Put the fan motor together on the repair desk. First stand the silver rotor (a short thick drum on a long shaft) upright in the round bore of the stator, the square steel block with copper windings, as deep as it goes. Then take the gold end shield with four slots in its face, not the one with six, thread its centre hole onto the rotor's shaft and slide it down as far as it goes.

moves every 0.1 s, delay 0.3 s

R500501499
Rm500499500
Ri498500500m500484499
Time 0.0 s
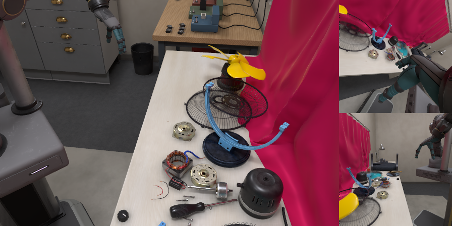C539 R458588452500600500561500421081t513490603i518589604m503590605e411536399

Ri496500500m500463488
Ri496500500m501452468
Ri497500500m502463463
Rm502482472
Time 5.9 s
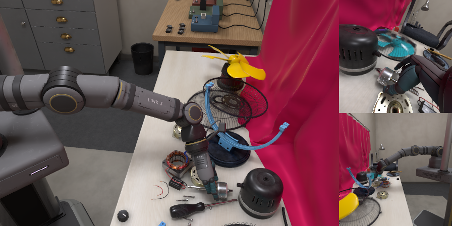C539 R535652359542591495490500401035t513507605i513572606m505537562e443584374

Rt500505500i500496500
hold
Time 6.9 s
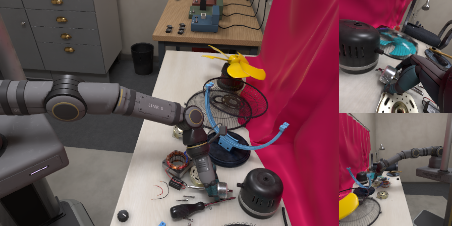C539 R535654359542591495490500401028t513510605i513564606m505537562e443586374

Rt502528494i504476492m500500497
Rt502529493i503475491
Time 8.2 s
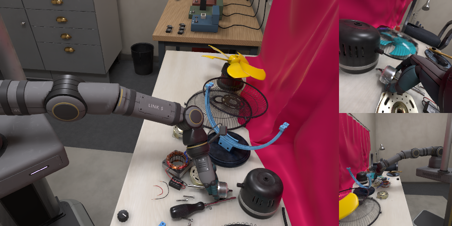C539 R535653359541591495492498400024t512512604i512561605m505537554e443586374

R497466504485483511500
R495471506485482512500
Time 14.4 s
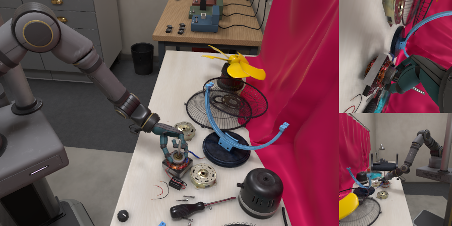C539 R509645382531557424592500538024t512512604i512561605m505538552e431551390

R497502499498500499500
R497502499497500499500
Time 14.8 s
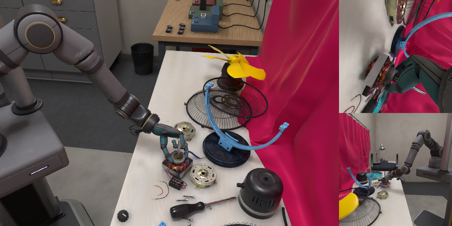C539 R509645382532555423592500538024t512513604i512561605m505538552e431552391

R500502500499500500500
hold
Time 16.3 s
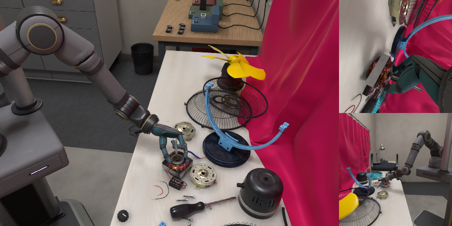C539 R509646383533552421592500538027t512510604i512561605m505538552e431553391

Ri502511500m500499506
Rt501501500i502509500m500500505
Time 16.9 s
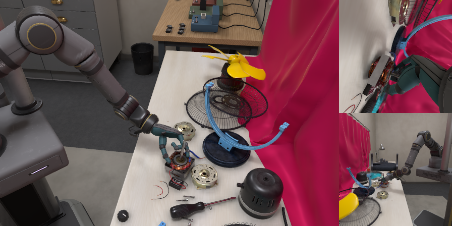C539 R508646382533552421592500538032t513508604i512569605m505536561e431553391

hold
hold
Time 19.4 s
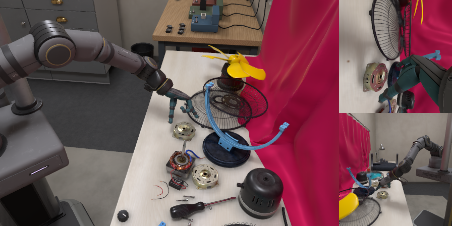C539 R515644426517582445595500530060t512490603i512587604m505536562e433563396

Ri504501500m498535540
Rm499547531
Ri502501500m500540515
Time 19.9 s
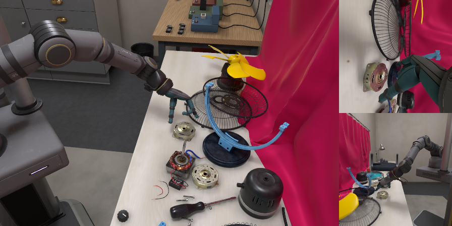C539 R515644426517582445595500530069t512490603i516588604m503554598e433563396

hold
R500507499m500503500
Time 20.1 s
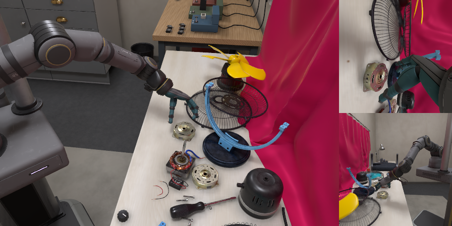C539 R515644426517582445595500530081t512490603i517589604m503581606e433563396

R501517497
R501525496
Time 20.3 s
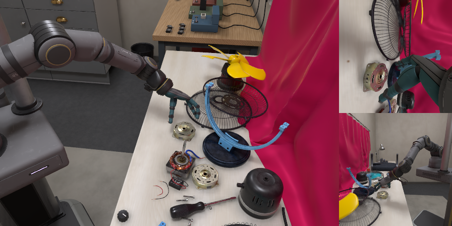C539 R515644426517582445595500530081t512490603i518589604m503588605e433563396

R501528496
R500526497
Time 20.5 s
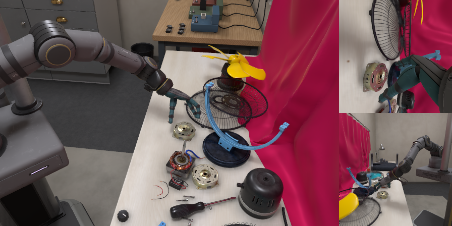C539 R515644426517582445595500530081t512490603i518589604m503590605e433564396

R500524498
R500519499
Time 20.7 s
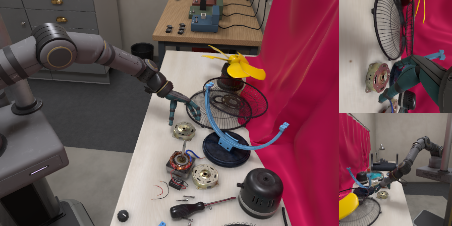C539 R515648425517582445595500530081t512490603i518589604m503590605e433567397

hold
hold
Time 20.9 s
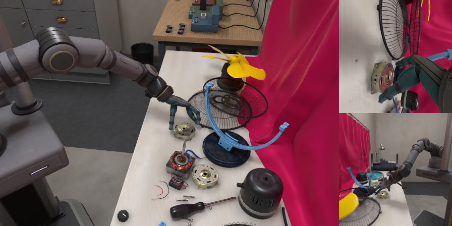C539 R515652425517582445595500530081t512490603i518589604m503590605e434570398

Ri500499500m500499500
Ri500495501m500495500
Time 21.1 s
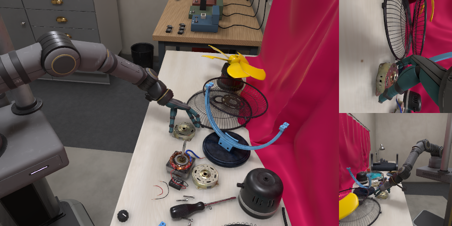C539 R515655425517582445595500530081t512490603i518589604m503590605e434572398

Ri500495501
Ri500494501m500495500
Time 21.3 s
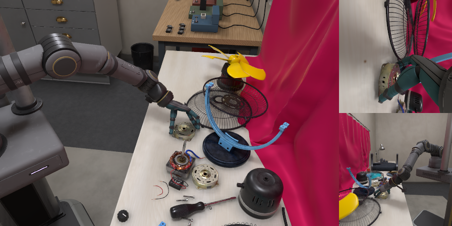C539 R515656425517582445595500530081t512489603i518589604m503590605e434572398

Ri500499500m500495500
Rm500495500
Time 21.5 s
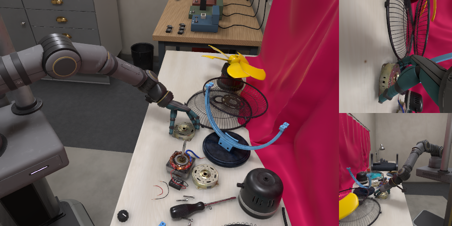C539 R515656425517582445595500530081t512489603i518586605m503586605e434572398

Ri500501500m500495500
Rm500495500
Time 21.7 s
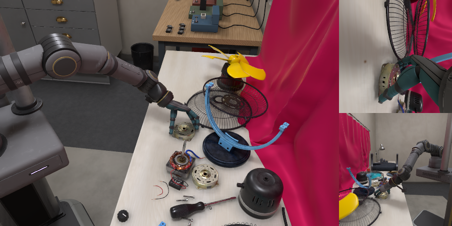C539 R515656425517582445595500530081t512489603i517584605m503584605e434572398

Rt500504501i500496501m500499500
Rt500512503i500491502m500497500
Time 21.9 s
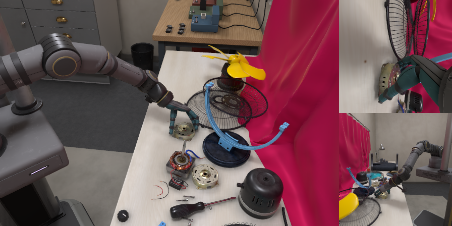C539 R515656425517582445595500530081t512489603i517585605m503580605e434572398

Rt500519504i500486502m500495500
Rt501519503i500487501m500493500
Rt501519503i500486501m500490500
hold
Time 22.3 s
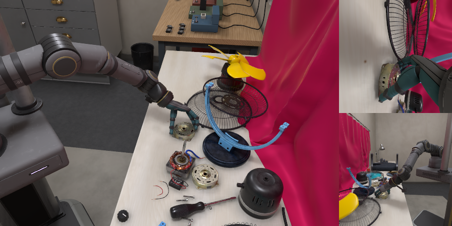C539 R515656425517582445595500530075t512493604i517581606m503581605e434572398

Rt500518503i500486501m501489500
hold
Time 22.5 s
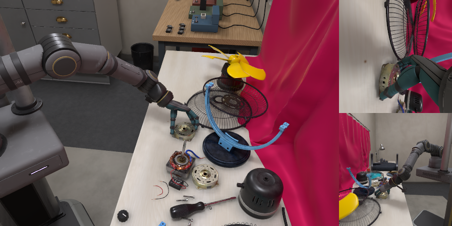C539 R515656425517582445595500530074t513495605i517581606m503581605e434572398

hold
R500500499
R499491498
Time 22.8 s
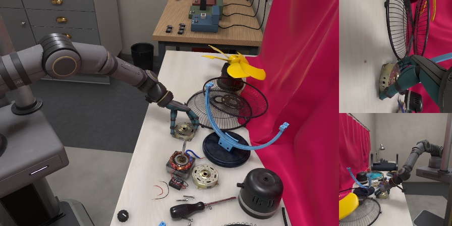C539 R515656425517582445595500530074t513494605i517581606m503580605e434572398

R499479496500499500500
R500461494
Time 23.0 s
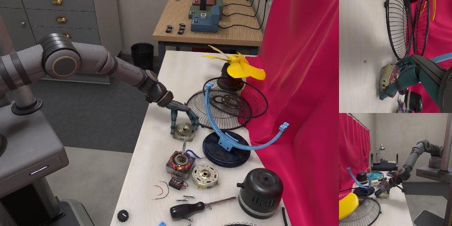C539 R515656425517582445595500530073t513494605i517580606m503579606e434572398

R500447492500498500500
R499436489t499518502i500490500
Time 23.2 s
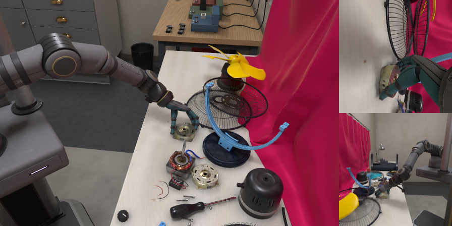C539 R515655425517582445595500530072t513495605i517578606m504580606e434570398

R498432485500498500500
R498434475500498500500
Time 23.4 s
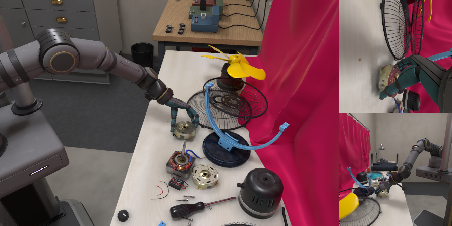C539 R515649424518582445595500531072t513495605i517578606m504580606e433564396

R497439464500497500500
R497449451
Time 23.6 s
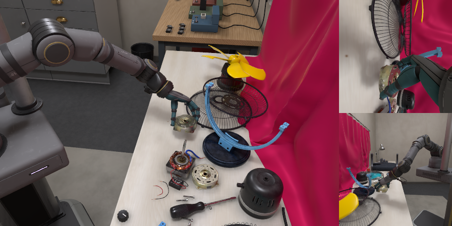C539 R515639422518582446595500532071t513495605i517578606m504580606e431556393

R496459442500497500500
R495469435
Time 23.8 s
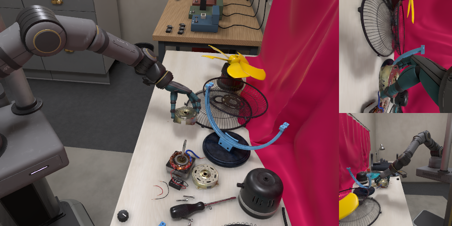C539 R515629419519582446594500533070t512496605i518578606m504580606e429548389

R495476433500497501500
R495482436
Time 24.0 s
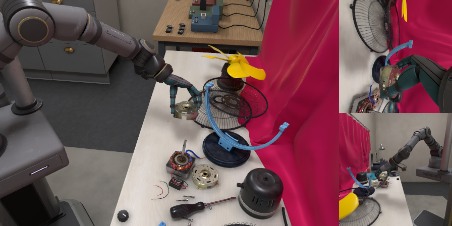C539 R515621412520582446594499535070t512496605i518578606m504580606e426541384

R496488444500498501500
R497497460
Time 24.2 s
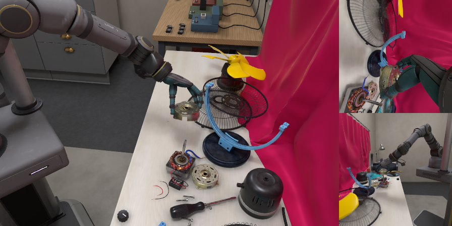C539 R514616402521582447593499536071t512496605i518578606m504580606e422535379

R498505475
R499509488
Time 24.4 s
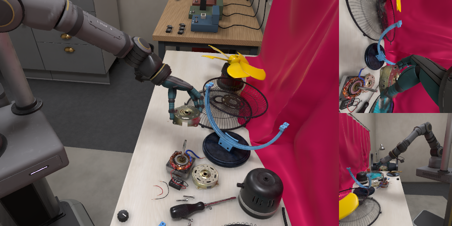C539 R513613392522582447593500537071t512496605i518578606m504580606e420532374

R500509494
hold
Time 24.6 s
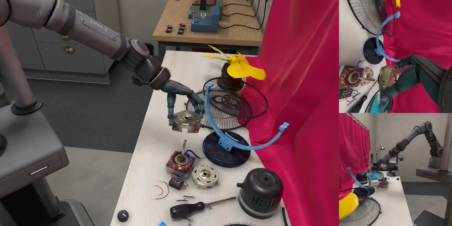C539 R513612386522582447592500538071t512496605i518578606m504580606e418530373

hold
hold
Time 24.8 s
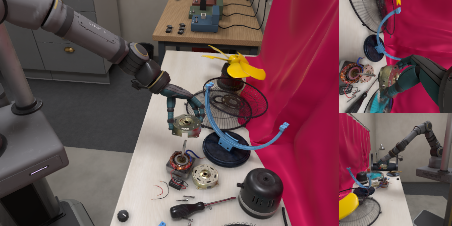C539 R513614384522582447592500538071t512496605i518578606m504580606e419531372

hold
hold
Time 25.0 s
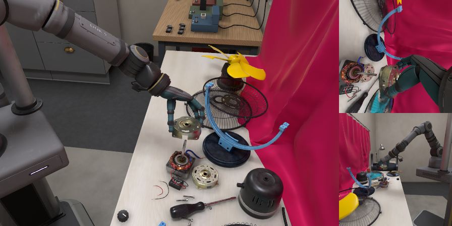C539 R513615384521582447593500538071t512496605i518578606m504580606e419531373

Rt500516502m499490499
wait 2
R500509500503500501500
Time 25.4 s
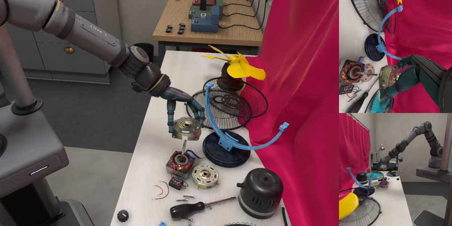C539 R513615384521582447593500538071t512495605i517578606m503579606e419531373

R500518501506500503500
R501525502508500504500
R501527502508500505500
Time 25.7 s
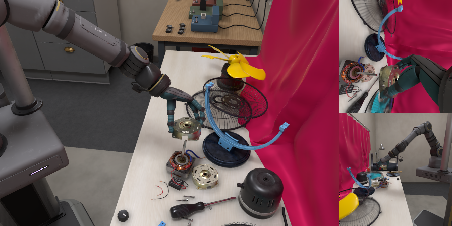C539 R513615384521582447593500538071t512495605i517577606m503579606e419531373

R500525502
R499522500
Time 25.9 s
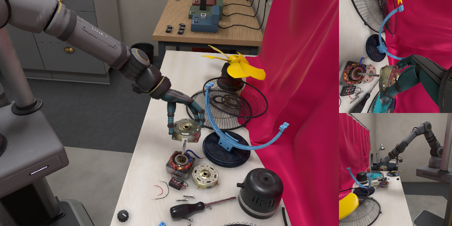C539 R513618384520585451593501538071t512495605i517577606m503579606e421532372

R498518500
R498515499
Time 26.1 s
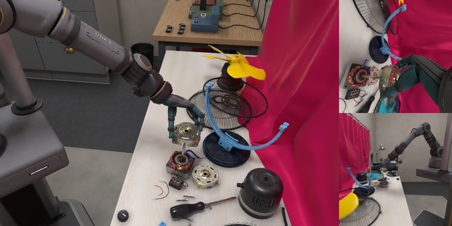C539 R513622385517587454593502538071t512495605i517577606m503579606e423534372

R498513500
R498511500
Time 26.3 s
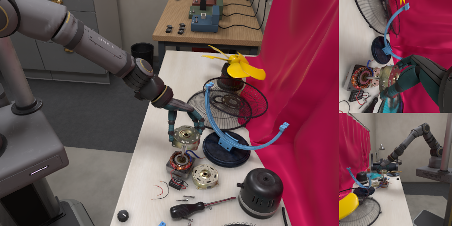C539 R513625385517587455593502538071t512495605i517577606m503579606e424535372

R498508500
R499505499
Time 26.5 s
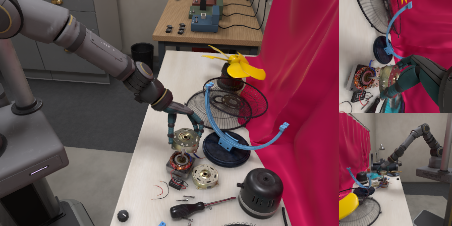C539 R513627385517588455593502538071t512495605i517577606m503579606e424536373

hold
hold
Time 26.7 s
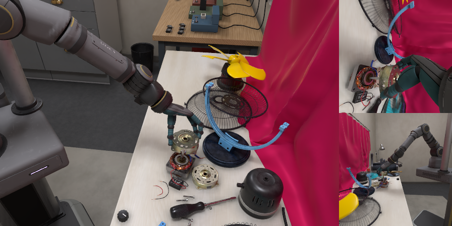C539 R513629385517587455593502538071t512495605i517577606m503579606e425536373

hold
R496508499500500498500
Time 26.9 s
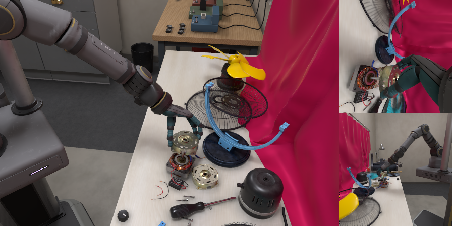C539 R512629385517588455593502538071t512495605i517577606m503579606e425536373

R493516499500500495500
R491524500501500494500
R492528500501500495500
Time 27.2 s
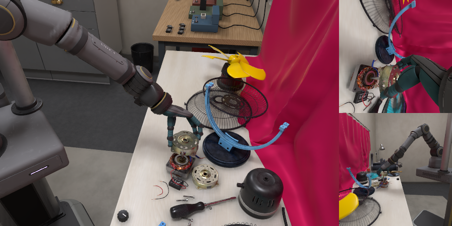C539 R513629385517588455593502538071t512495605i517577606m503579606e425536373

R495529500
R497528500500500498500
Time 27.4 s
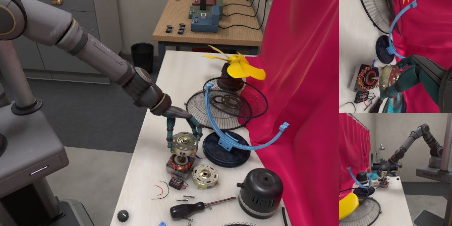C539 R512632385519587455593500538071t512495605i517577606m503579606e425537375

R499523500
R499519500
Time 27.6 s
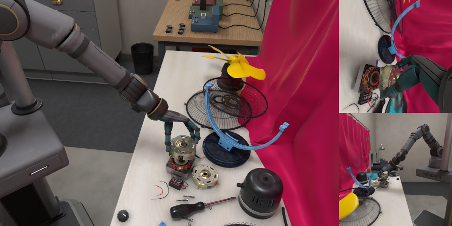C539 R510636385521587455593497538071t512495605i517577606m503579606e427539375

R499515499
R499512500
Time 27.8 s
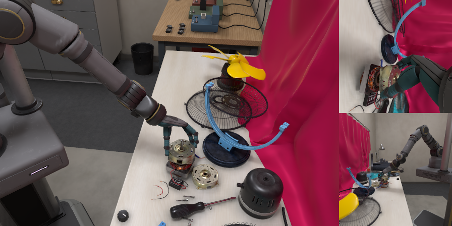C539 R510640385522587455593496538071t512495605i517577606m503579606e429541375

hold
R500505500
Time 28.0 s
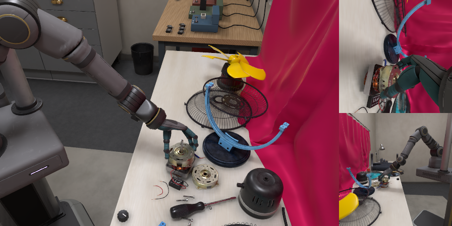C539 R510643385522586455593496538071t512495605i517577606m503579606e430542375

hold
hold
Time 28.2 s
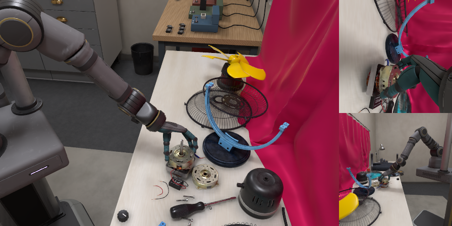C539 R510645385522586455593496538071t512495605i517577606m503579606e431543375

hold
Rt499511502i500493501m500492500
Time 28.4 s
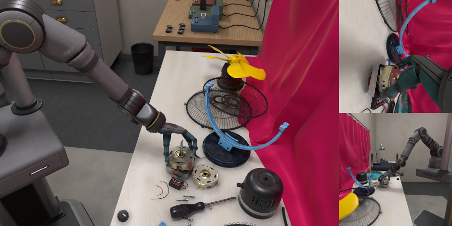C539 R510645385522586455593496538071t512495605i517577606m503579606e431544375

Rt500504501i500498500m500497500
Rt500499500i500501500m500501500
